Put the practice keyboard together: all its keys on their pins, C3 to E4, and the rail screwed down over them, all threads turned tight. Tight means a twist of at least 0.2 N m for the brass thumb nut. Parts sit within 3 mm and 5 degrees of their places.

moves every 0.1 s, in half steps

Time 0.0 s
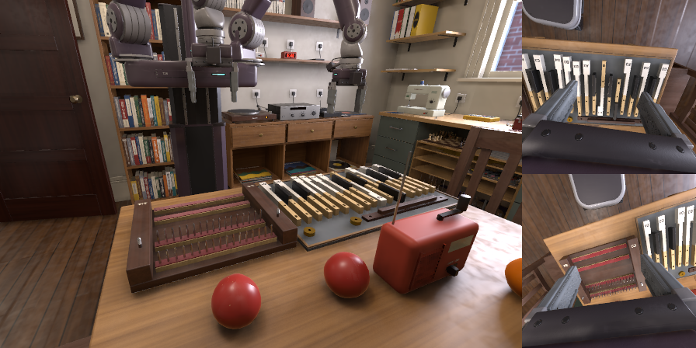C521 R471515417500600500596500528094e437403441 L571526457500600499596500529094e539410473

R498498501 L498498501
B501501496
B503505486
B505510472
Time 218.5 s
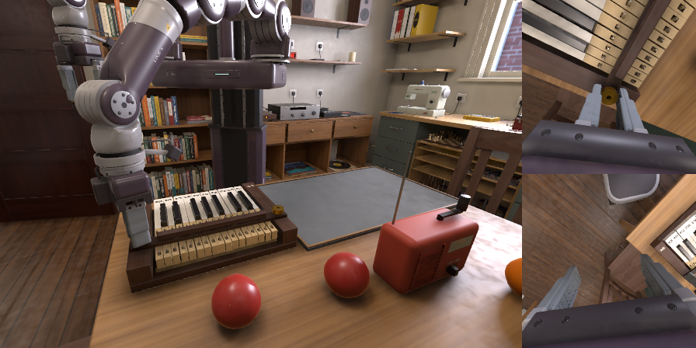C521 R390515415500600500596500473094e401396445 L446568341500600500555500416026e470466387

L499500498500612500500
L499498498500604500500
L500498500500568500500
hold
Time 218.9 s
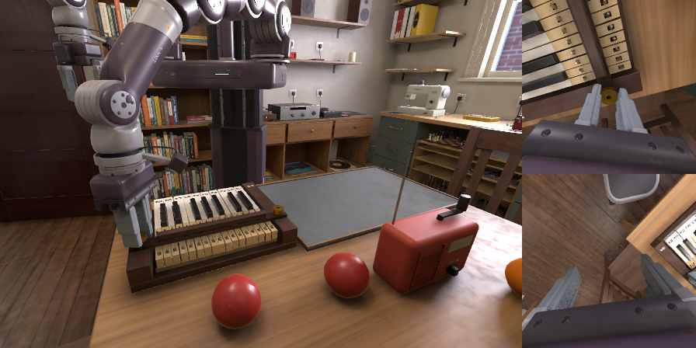C521 R389515415500600500596500473094e401396445 L446568341500600500489500401026e470466387

hold
hold
L498498501500500500510
L498498501500500500506
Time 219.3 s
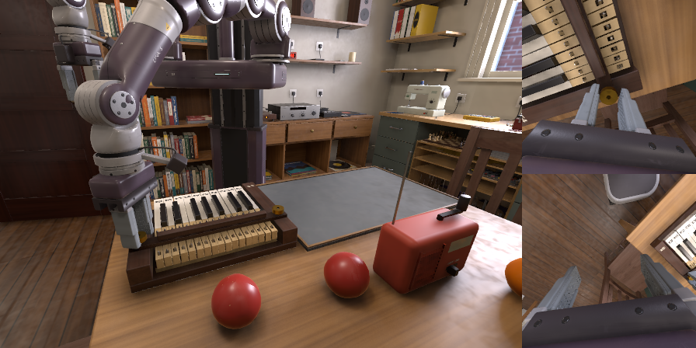C521 R389515415500600500596500473094e401396445 L445568341500600500487500401036e470466387

L501500502
hold
L501494502500476500500
L501486502498434501500
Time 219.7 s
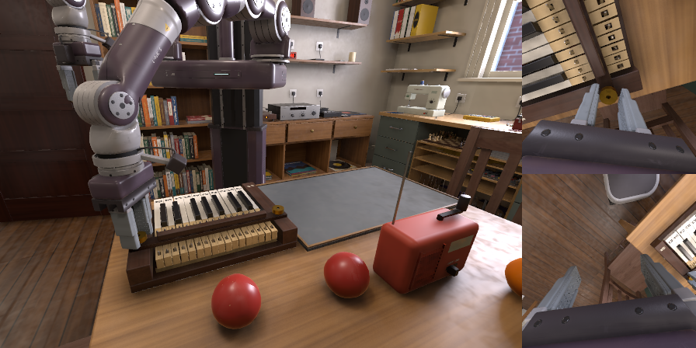C521 R389515415500600500596500473094e401396445 L445568341500600500494500400032e470466387

L501484502498402501500
L502490504498392501500
L502496504498390501500
L501500502500390500500
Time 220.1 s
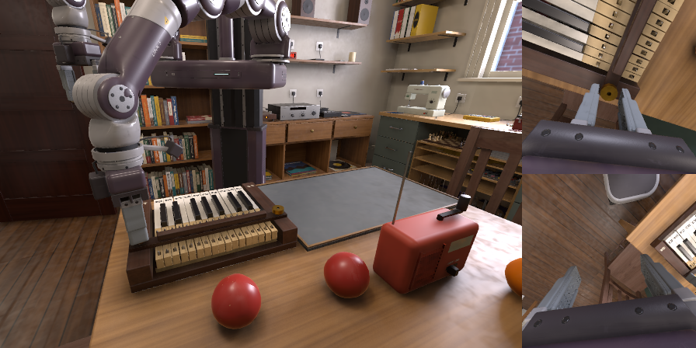C521 R389515415500600500596500473094e401396445 L445566341500600500556500417032e470463387

L501500502500390500500
L503498501498392501500
L501496502498392501500
L502498504498390501500
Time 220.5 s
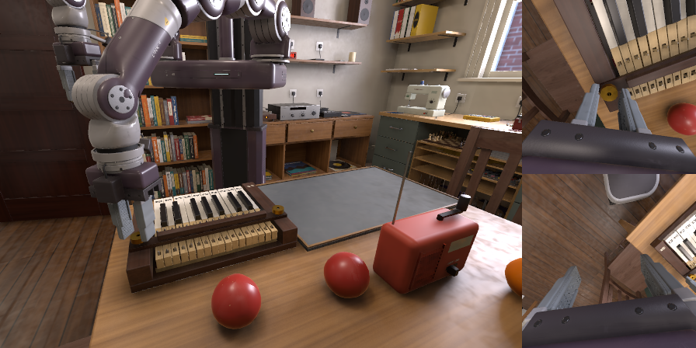C521 R389515415500600500596500473094e401396445 L445566341500600500600500494032e470464387

L502498504498390501500
L501498502498390501500
L501498502498390501500
L501498502498392501500
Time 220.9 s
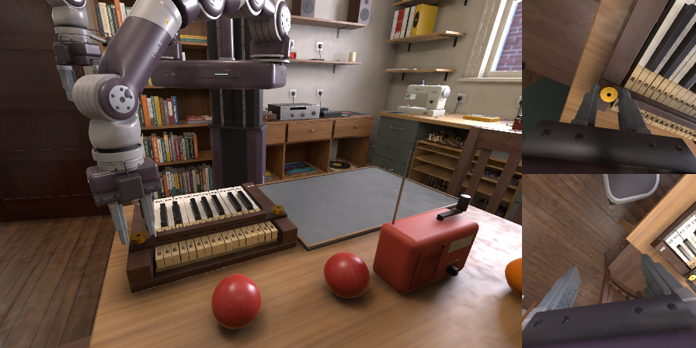C521 R389515415500600500596500473094e401396445 L445566341500600500572500569032e470464387

L503498501498392501500
L503498501497390499500
L502502504497390499500
L500510504498392501500
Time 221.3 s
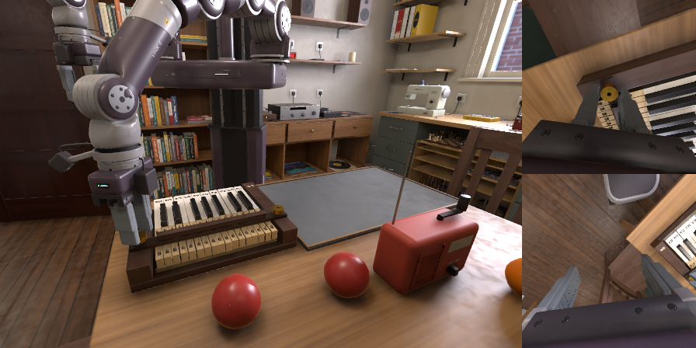C521 R389515415500600500596500473094e401396445 L446566341501600500500500600032e470464387

L501512502498416501500
L503506501500458500500
hold
hold
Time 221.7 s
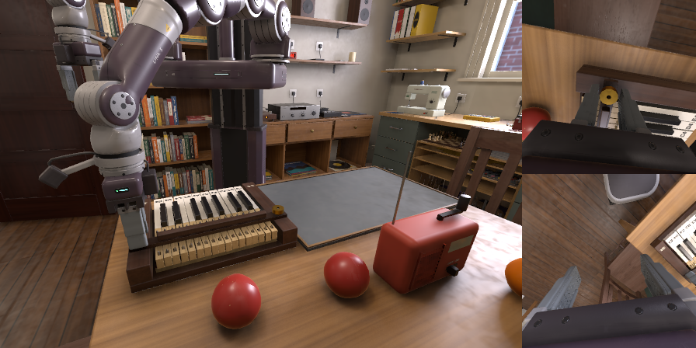C521 R389515415500600500596500473094e401396445 L446568341500600500462500592032e471466387

hold
hold
L501498502500500500495
hold
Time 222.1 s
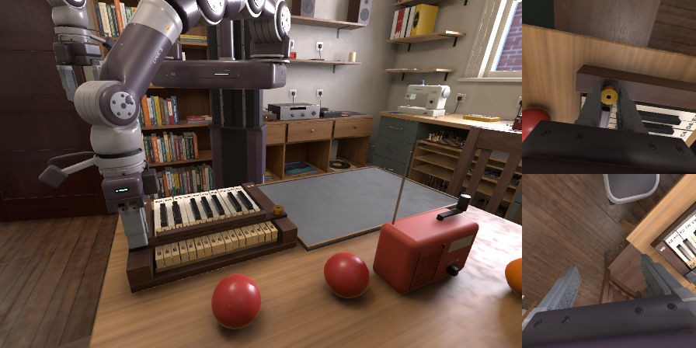C521 R389515415500600500596500473094e401396445 L446568341500600500462500592027e471466387

L501498502498500501495
hold
L501498502500500500500
hold
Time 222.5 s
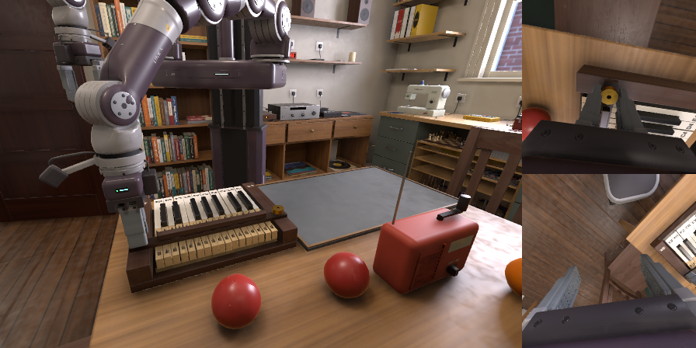C521 R389515415500600500596500473094e401396445 L446568341500600500462500592025e471466387

L501498502500524500495
L501498502500568500500
L501498502502598499500
L501498502502608499500
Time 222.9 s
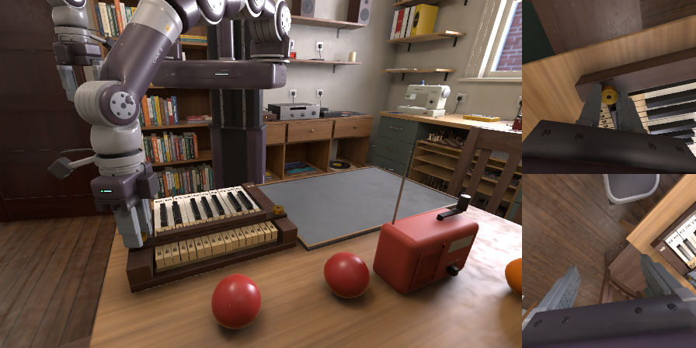C521 R389515415500600500596500473094e401396445 L446568341501600500513500599025e470466387

L502498504503608501500
L502498504503608501505
L502496504503610501500
L502496504502610499500
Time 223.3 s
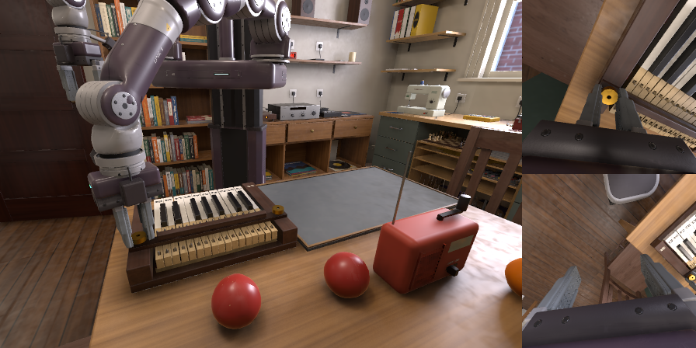C521 R389515415500600500596500473094e401396445 L445568341500600499581501558024e471465387

L502496504502610499505
L502496504504610498500
L502496504504610498500
L502496504502608499500
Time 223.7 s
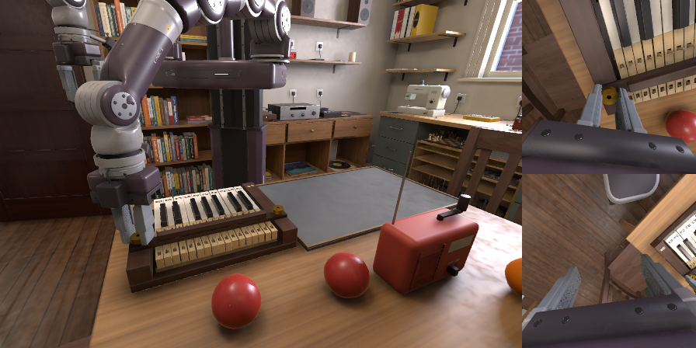C521 R389515415500600500596500473094e401396445 L445568341500600500598500481024e471466387

L502496504502608499500
L502496504502610499500
L502496504502610499500
L502496504502610499500
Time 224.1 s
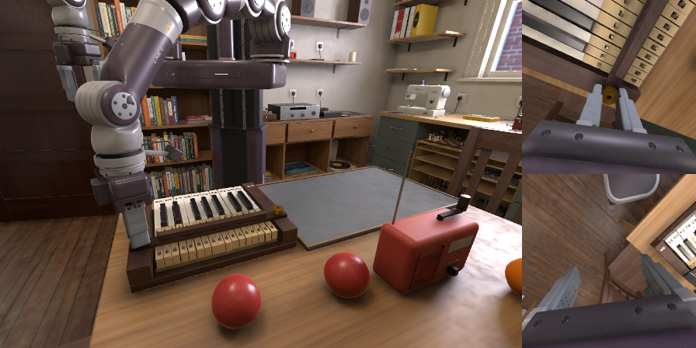C521 R389515415500600500596500473094e401396445 L445568341500600500554500416024e471466387

L502496504502610499500
L502496504502608499500
L502496504502584499500
L502496504502542499500
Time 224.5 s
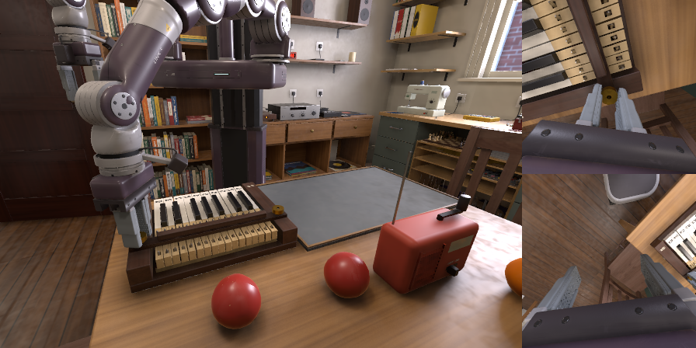C521 R389515415500600500596500473094e401396445 L445568341500600500489500401024e471466387

hold
hold
L502496504500500500510
L502496504500500500508
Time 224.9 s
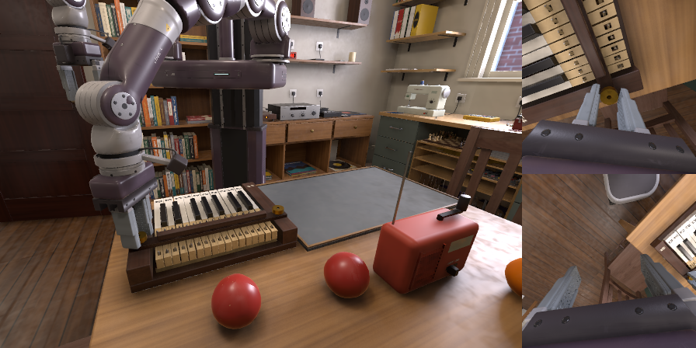C521 R389515415500600500596500473094e401396445 L445568341500600500487500401034e471466387

hold
hold
L503498501500492500500
L503490501500452500500
